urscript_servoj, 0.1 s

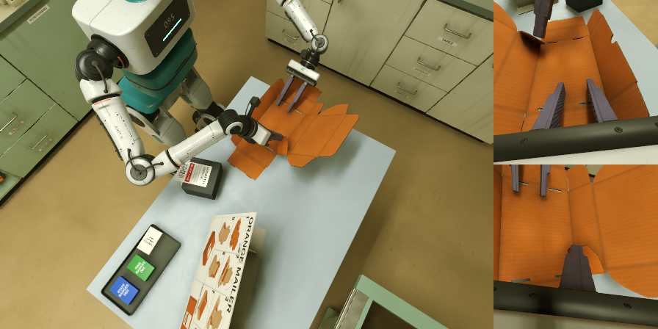R joints 52 34 -58 103 -128 63 -16, 564 -47 56, 48 46 -75, 87 -36 34, 0. L joints 69 41 -88 65 -39 66 -96, 517 107 19, -11 -83 -54, -99 14 0, 40. Torso joints 317. Base. Camera 681 -493 955, -18 31 -93, 88 47 -1
servoj([0.9127, 0.5948, -1.0155, 1.7999, -2.2347, 1.1064, -0.2854]) # right
rq_move(255) # right
servoj([1.2037, 0.7097, -1.5428, 1.1367, -0.6724, 1.1458, -1.6759]) # left
rq_move(175) # left
set_torso([0.317])
set_base([0.000, 0.000, 0.0000])

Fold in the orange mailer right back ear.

servoj([0.9226, 0.7133, -0.9620, 1.9501, -2.0986, 1.1834, -0.2832]) # right
servoj([1.1950, 0.6996, -1.5649, 1.1283, -0.7039, 1.1282, -1.6728]) # left
set_torso([0.316])
set_base([0.000, 0.000, -0.0001])
